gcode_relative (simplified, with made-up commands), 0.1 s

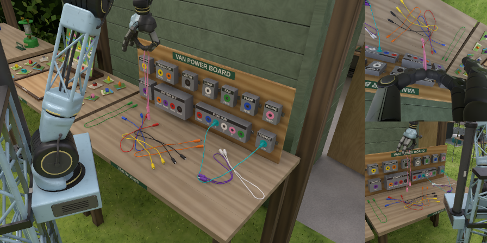R 488 488 476, 4 15 -99, -71 70 7, 0, tips 0 -10 159, 30 95 177, 0 7 162, -30 94 177. Base. Camera 178 -888 985, 29 79 -54, 94 -34 1

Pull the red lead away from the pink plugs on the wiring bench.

G4 P0
